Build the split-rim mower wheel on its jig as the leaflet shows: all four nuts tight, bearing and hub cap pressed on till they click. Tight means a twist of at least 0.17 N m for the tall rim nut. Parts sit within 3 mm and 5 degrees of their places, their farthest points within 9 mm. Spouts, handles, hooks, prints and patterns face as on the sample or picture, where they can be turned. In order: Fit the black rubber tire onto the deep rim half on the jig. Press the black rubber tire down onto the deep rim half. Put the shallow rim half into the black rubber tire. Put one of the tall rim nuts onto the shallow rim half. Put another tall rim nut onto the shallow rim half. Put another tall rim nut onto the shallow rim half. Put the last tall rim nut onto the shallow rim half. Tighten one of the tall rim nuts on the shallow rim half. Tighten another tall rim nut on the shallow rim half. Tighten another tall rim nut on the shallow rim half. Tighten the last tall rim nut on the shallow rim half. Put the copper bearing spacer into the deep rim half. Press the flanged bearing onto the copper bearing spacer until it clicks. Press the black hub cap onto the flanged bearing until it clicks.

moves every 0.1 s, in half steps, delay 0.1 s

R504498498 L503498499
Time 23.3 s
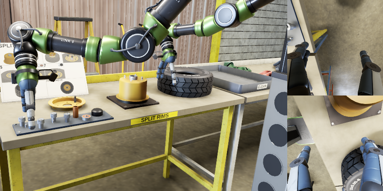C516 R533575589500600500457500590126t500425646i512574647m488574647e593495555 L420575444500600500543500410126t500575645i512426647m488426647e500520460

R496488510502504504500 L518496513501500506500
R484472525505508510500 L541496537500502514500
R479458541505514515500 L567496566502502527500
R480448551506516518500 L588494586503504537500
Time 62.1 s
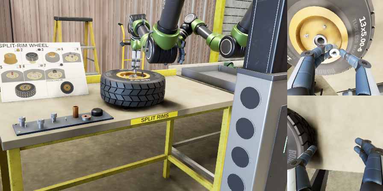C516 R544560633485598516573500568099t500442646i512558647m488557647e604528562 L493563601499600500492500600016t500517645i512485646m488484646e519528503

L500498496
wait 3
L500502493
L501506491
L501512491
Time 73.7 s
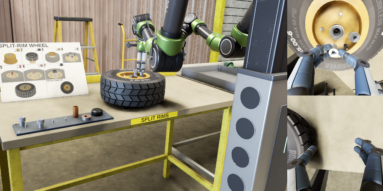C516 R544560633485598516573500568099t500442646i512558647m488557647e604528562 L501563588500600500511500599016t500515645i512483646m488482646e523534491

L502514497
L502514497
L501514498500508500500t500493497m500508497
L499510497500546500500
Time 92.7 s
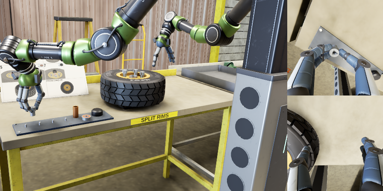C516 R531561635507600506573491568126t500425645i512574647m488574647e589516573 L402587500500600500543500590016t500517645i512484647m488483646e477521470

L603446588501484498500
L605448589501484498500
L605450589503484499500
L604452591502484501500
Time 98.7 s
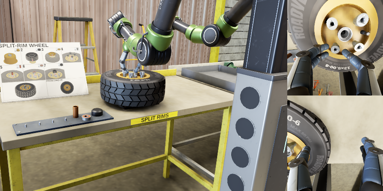C516 R518559624507600506573491568126t500425645i512574647m488574647e584517568 L489563578500600499593500537034t500527646i512476646m488476646e512529498

R446496450 L468486473496468510500
R448496451 L462488469496464510500
R451498453 L462490469496464510500
R454502457 L466490472496466510500
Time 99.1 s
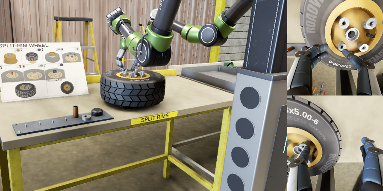C516 R509559616507600506573491568126t500425645i512574647m488574647e580517565 L484560574496600497587505550035t500527646i512475646m488474646e512530496

R463508465 L476494478496474507500
R472510473
R485510483
R494504491
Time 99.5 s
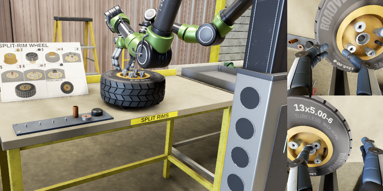C516 R502560610507600506573491568126t500425645i512574647m488574647e577516563 L479559571493600494577509563036t500527646i512475646m488474646e512531493

L503498499
hold
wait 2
Lt500504500i500495500m500496500
Lt500513500i500487500m500487500
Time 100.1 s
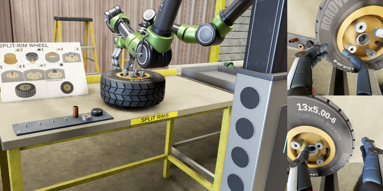C516 R501560609506600506573491568126t500425645i512574647m488574647e577516562 L479559571493600494577509563036t500527646i512475646m488474646e512531493

Lt500521500i500479500m500480500
Lt500526500i500474500m500474500
Lt500527500i500472500m500472500
Lt500525499i500477500m500477500
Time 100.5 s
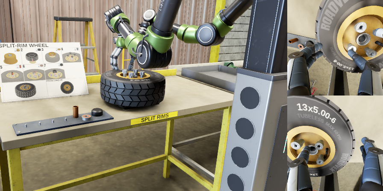C516 R501560609506600506573491568126t500425645i512574647m488574647e577516562 L479559571493600494577509563073t500546646i512456647m488456647e512531493

Lt500518500i500483500m500482500
Lt500512499i500487499m500487499
hold
hold
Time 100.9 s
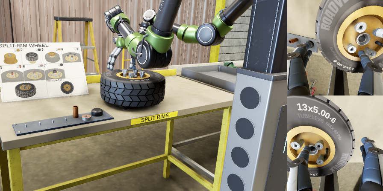C516 R501560609506600506573491568126t500425645i512574647m488574647e577516562 L479559571493600494577509563126t500572646i512430647m488429647e512531493

R513516494 L494522506t500501500i500499500
R523532493 L486542508503502499500
R526534507 L484544492
R519522526 L486528473
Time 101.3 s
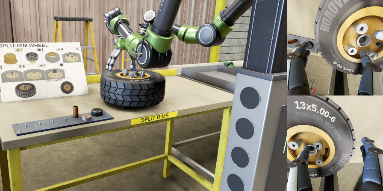C516 R502563608506600506573491568126t500425645i512574647m488574647e578517561 L478562571493600494577509563126t500575645i512426646m488426646e512531493

R507506538 L495510459500500500500
R502500542500500500500 L500502455
R503496540t500507504 L499498457t500493503
R509494534t500510505 L494496461t500489505
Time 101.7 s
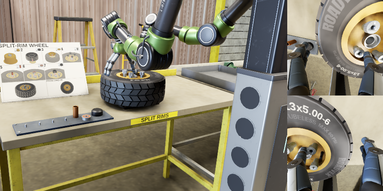C516 R504565613506600506572492569126t500417642i512574647m488574647e578516564 L477565567494600496577508563126t500584641i512426646m488426646e513533490

R520496522t500512506 L484494473t500486507
R527498510t500512505 L473496486t500485507
R530500493t500509504 L467498503t500485507
R531500481t500505502 L467498519t500489504
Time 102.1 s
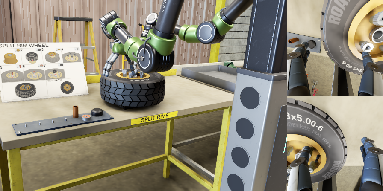C516 R506564618506600506573492568126t500427646i512574647m488574647e578514567 L476565562494600495578508562126t500577645i512426646m488426646e514534487

R525502471t500501500 L474498531t500495502
R518500464t500498499 L487498536t500501500
R507498459t500496498 L501498536t500506497
R495498459t500493497 L515498533t500508497
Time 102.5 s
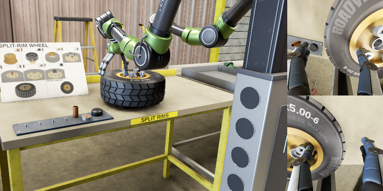C516 R510565614506600506573491568123t500433649i512574647m488574647e581518563 L471565566494600495578508563124t500567649i512426646m488426646e510532491

R481500467t500490496 L526500523t500510496
R471504479t500487495 L531502510t500511496
R467504500t500485494 L530506490t500509496
R469504523t500485494 L524506473t500507496
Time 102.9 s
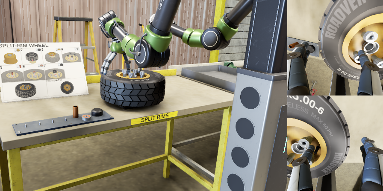C516 R509565609507600506572491569123t500434648i512574647m488574647e582520561 L473565571493600495577509564126t500573646i512426646m488426646e510531494

R474498538t500490496 L516504463
R485498543500504500500t500498500 L509502459t500498501
R496494540t500504502 L504498460t500493504
R508492533t500508504 L497494463t500489506
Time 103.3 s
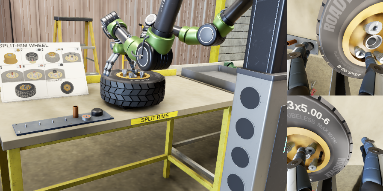C516 R504566613506600506572491569126t500414640i512574647m488574647e578516564 L476565567493600495577508563126t500586639i512426646m488426646e513533490

R518494521t500510505 L486494473t500486507
R525496509t500510505 L475496484t500484508
R532498494t500510505 L469498500t500483508
R533500481t500509504 L467500515t500482508
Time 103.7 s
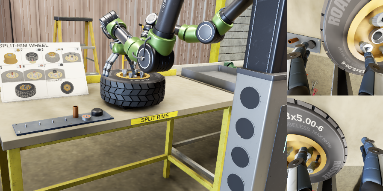C516 R505565618506600506573492568126t500420643i512574647m488574647e578514567 L476565563494600495578508562126t500584641i512426646m488426646e514534487

R527504468 L470504529t500483507
R517504461t500500499 L472504541t500482507
R500504462t500498499 L478504550t500482507
R485506467t500496498 L486506553t500482507
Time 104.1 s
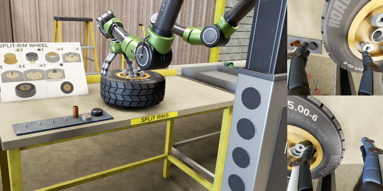C516 R511564613506600506573492568126t500431648i512574647m488574647e581518564 L474564564496600495582506557126t500579644i512426646m488426646e511532491

R473508479t500496498 L508516533t500487504
R470506488t500494498 L523520512
R469502504t500492497 L528522489t500493502
R472500522t500491497 L528510470t500499500
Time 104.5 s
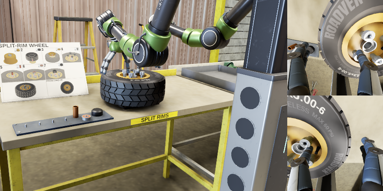C516 R509566609507600505571492570126t500431647i512574647m488574647e581519561 L473564572495600496578506562122t500564649i512426646m488426646e509530494

R478496538 L522506457t500504499
R490496543 L522506450t500508498
R503492537t500506503 L522504446t500510497
R515488528t500508504 L522500446t500509497
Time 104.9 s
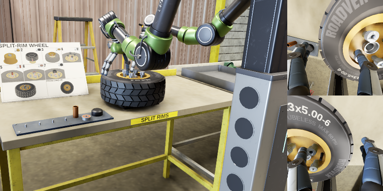C516 R503567613507600505571492570126t500417642i512574647m488574647e577515564 L473565569493600497574507567122t500565649i512426646m488426646e512533490

R527488514 L515498453t500509497
R531488503t500503501 L509500463t500510496
R533494492 L490498496t500514494
R531502484 L478500520t500512494
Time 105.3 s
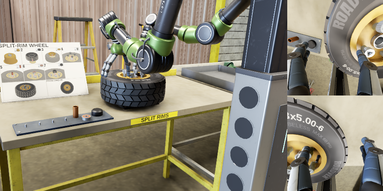C516 R505565617506600506573491568126t500426646i512574647m488574647e578515566 L474565562493600496575508566126t500569648i512426646m488426646e514534486

R528506470t500496498 L479500534t500510495
R516504463t500493497 L486500541t500511495
R505502458t500492497 L501498540t500512495
R491500457t500490496 L516498538t500513494
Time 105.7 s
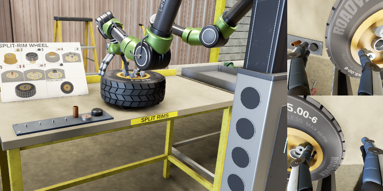C516 R510565615507600506573491568125t500432648i512574647m488574647e582518563 L470565565493600494577509563126t500571647i512426646m488426646e511532490

R480502464t500486495 L529500525t500512495
R469504478t500483493 L534502510
R464504501t500484493 L527504491t500499501
R469502519t500490495 L518506478t500493503
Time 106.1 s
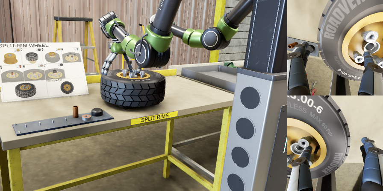C516 R509566609507600505572491569126t500426646i512574647m488574647e582520561 L474565571493600494577509563126t500584641i512426646m488426646e511531493

R482502522 L511504479t500492504
Rt500501500 Lt500490504
Rt500504502 Lt500488505
Rt500507503 Lt500486506
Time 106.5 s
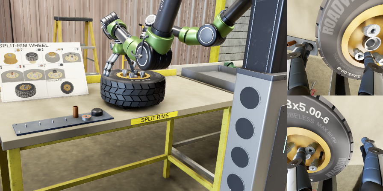C516 R504567612507600505572491569126t500414640i512574647m488574647e578517563 L476566569494600495577508563126t500584641i512426646m488426646e513532491

Rt500509505 Lt500486506
Rt500511506 Lt500485507
Rt500513506 Lt500483507
R503500502t500514506 L496502491t500482507
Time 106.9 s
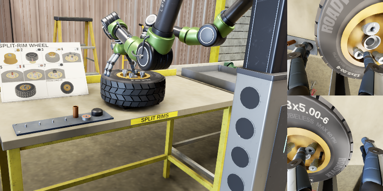C516 R504566612506600505572492568126t500416641i512574647m488574647e578517563 L477566569494600496577508563126t500582642i512426646m488426646e513532490

R503500511t500515506 L498500480t500480508
R501498524t500516507 L500498467t500479508
R503496533t500517507 L497496460t500478508
R510494532t500518508 L489496460t500476509
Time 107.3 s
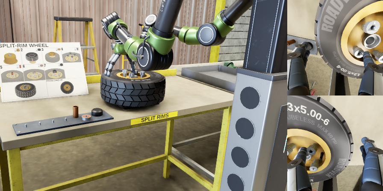C516 R504566613506600505572492569126t500418642i512574647m488574647e578516564 L477566568494600496577507563126t500582642i512426646m488426646e513533489

R523498524t500518507 L478496472t500476509
R529500514 L468496487
R528498496t500499500 L468498502t500496501
R525498478t500491497 L473498514t500512496
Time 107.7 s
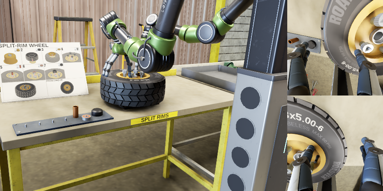C516 R506566617506600505573492568121t500436650i512574647m488574647e578514567 L475565562494600495578508562117t500559651i512426646m488426646e513534487

R521500459t500489496 L480498525t500516495
R514498447 L487498532t500513495
R503498446t500491496 L500498533t500507497
R490498449t500487495 L514498535t500509496
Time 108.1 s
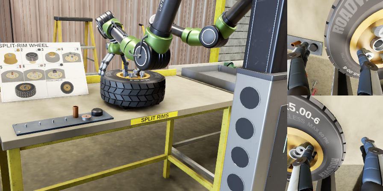C516 R510566614507600506573491568122t500435649i512574647m488574647e582519563 L471565566493600494577509563125t500568648i512426646m488426646e510532491

R473502467t500484494 L526500526t500511496
R465502488t500486494 L534504514t500512495
R473504514 L532506494t500511495
R482504529t500501501 L529504476
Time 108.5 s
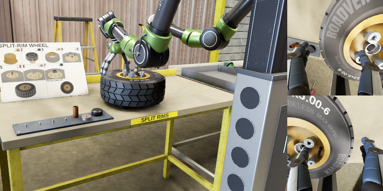C516 R507566608507600506572491569126t500421644i512574647m488574647e581520560 L472565571493600495577509564126t500574646i512426646m488426646e510531493

R490500543t500505503 L523500463
R493498545t500506503 L518498457t500499501
R502494546t500509504 L507496459t500494503
R512494541t500511505 L497496463t500491505
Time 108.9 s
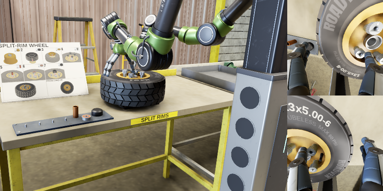C516 R503567613506600505572492569126t500417642i512574647m488574647e577515565 L476566567493600495577508564126t500586640i512426646m488426646e513533489

R524494526t500510504 L487496475t500488506
R531496507t500507502 L475498487t500487507
R530498486t500500499 L470498503t500486507
R525500468t500497499 L465500514t500485507
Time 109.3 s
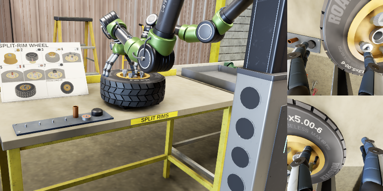C516 R506566619506600505572492568126t500429647i512574647m488574647e578513567 L476565562494600495578508562126t500583641i512426646m488426646e514534487

R515500457t500496499 L468502529t500487505
R507502450t500495499 L474502542t500491503
R496502450t500491497 L493504545
R487500452t500487495 L510498537t500503499
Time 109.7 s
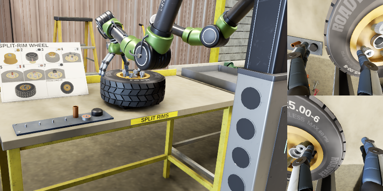C516 R510566613506600506573491568122t500435649i512574647m488574647e581518563 L471565566494600495579508561124t500567649i512426646m488426646e510532491

R477500462t500483493 L525498520t500507498
R466498474t500479491 L531500507t500508497
R462476486t500474489 L527504486t500508497
R458452492t500469487 L520506472t500506497
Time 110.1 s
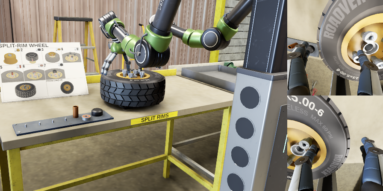C516 R509566610507600506573491568114t500443651i512574647m488574647e582520560 L474565572493600495577509563126t500570648i512426646m488426646e510531494

R459446493t500464485 L508506472t500504498
R462450493t500461483 L502504478
Rt500458480 Lt500498501
Rt500460479 Lt500496502
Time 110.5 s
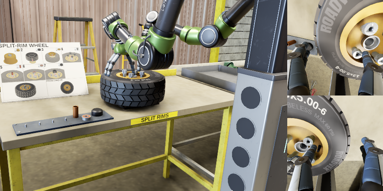C516 R507562609510599506570488570118t500439650i512574647m488574647e578517562 L477566569493600495577509563126t500580643i512426646m488426646e513532491

Rt500503502 Lt500492504
Rt500518511 Lt500488506
Rt500520512 Lt500485507
Rt500512506 Lt500484507
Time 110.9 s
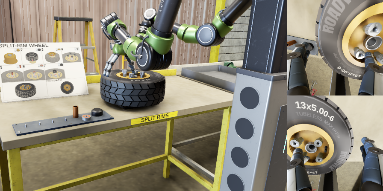C516 R503559609507600506572491569126t500413640i512574647m488574647e577516562 L476566568494600495577508563126t500585641i512426646m488426646e513532490

R504498498 Lt500483507
R504498498 Lt500483507
Lt500483507
Lt500482507
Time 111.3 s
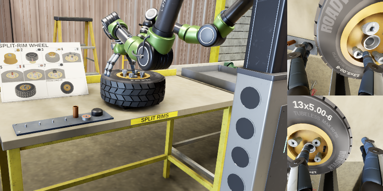C516 R504559609506600505572492569126t500424645i512574647m488574647e578517562 L477566569494600495577508563126t500580643i512426646m488426646e513532490

Lt500481507
R500498496 Lt500481507
Lt500480507
Lt500480507
R511498486 L493502484t500479507
R540498466 L496502472t500479508
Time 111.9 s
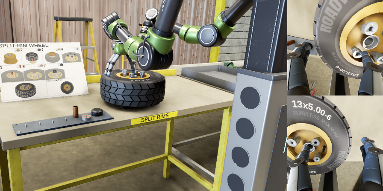C516 R504559609506600505572492569126t500424645i512574647m488574647e578517562 L477566569494600496577507563126t500578644i512426646m488426646e513532490

R553500441 L496500462t500478508
R545502417 L493498455t500477508
R525502414 L483496459t500475508
R508502439 L469498471t500475508
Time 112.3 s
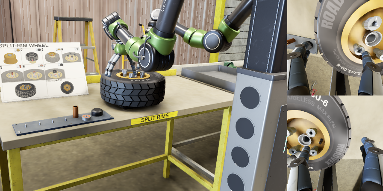C516 R511559602506600506572492569126t500425645i512574647m488574647e584523556 L478566566494600496578507563126t500579644i512426646m488426646e514533488

L461500495t500482505
L469504516t500507498
L480500532t500517495
L490496543t500518494
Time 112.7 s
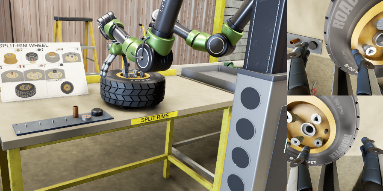C516 R511560594507600506572491569126t500425645i512574647m488574647e587526552 L472566563494600495577508563114t500557651i512426646m488426646e512533488

L501496543t500511496
L511496542t500509496
L523498531t500509496
L531502515t500507497
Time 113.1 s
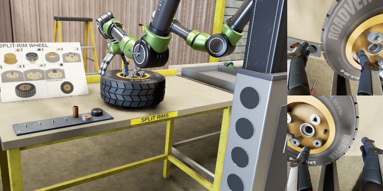C516 R512560595507600506572491569126t500425645i512574647m488574647e587526552 L471566570493600494577509563126t500571647i512426646m488426646e510531493

L532506494t500501499
L526506474t500499501
L518502459
L513500449
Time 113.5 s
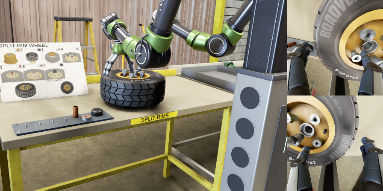C516 R512560595507600505572491569126t500425645i512574647m488574647e587526552 L476566571493600495577509563126t500577644i512426646m488426646e512531493

L506498445t500495502
L494496449t500491504
L479494461t500489505
L468496480t500489505
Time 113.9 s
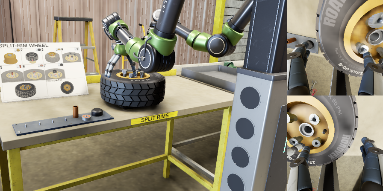C516 R513560595506600505572492569126t500425645i512574647m488574647e587526552 L478566564493600495577508563126t500581642i512426646m488426646e515534487

L467498503t500492503
L474498524t500499500
L484498537t500503499
L492496547
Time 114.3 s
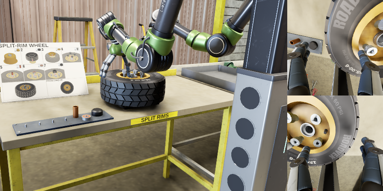C516 R512560595507600506572491569126t500425645i512574647m488574647e587526552 L472566562494600495577508563126t500571647i512426646m488426646e512533488

L503498549t500506498
L514498546t500509496
L525500535t500510496
L533502516
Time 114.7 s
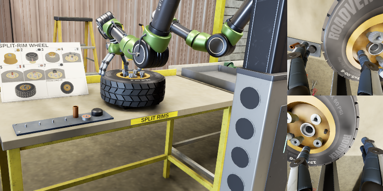C516 R512560594507600506572491569126t500425645i512574647m488574647e587526552 L471566570493600495577509563126t500572647i512426646m488426646e510531493

L532504494t500501500
L524504473t500498501
L517502458
L512498451
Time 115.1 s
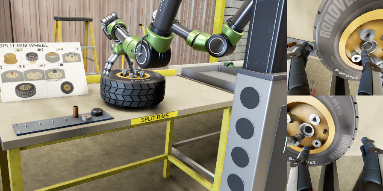C516 R512560595507600505572491569126t500425645i512574647m488574647e587526552 L476567571493600495577509563126t500577645i512426646m488426646e512531493

L506498445t500495502
L496496446t500491504
L482494458t500488505
L469496478t500487505
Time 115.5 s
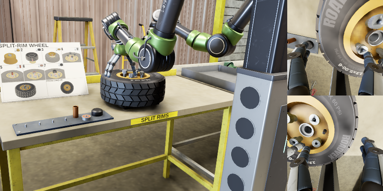C516 R513560595506600505572492569126t500425645i512574647m488574647e587526552 L478566564493600495577508563126t500583642i512426646m488426646e515534487

L467498503t500490504
L474500524t500499500
L483500539t500504499
L492496547
